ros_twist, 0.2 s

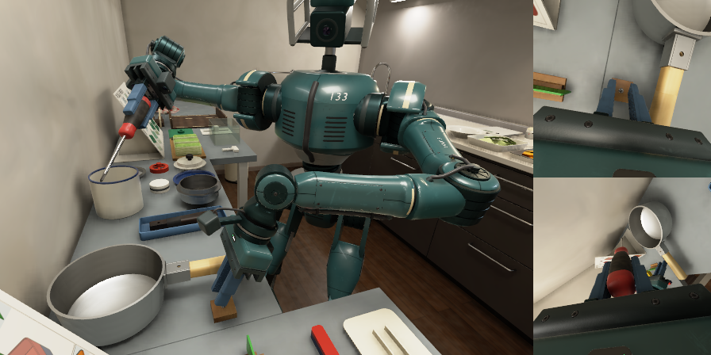R 464 -253 1150, 78 29 -55, -57 -1 -82, 29. L 557 11 899, 31 -30 -90, -68 -73 0, 21. Base. Camera 859 244 1280, -82 -41 -40, -47 88 3

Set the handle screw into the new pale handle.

right_twist: {linear: {x: 0.000, y: 0.000, z: 0.000}, angular: {x: 0.00, y: 0.00, z: 0.00}}
right_gripper: {position: 0.001}
left_twist: {linear: {x: 0.000, y: -0.001, z: -0.012}, angular: {x: 0.00, y: 0.00, z: 0.00}}
left_gripper: {position: 0.021}
cmd_vel: {linear: {x: 0.000, y: 0.000}, angular: {z: 0.00}}
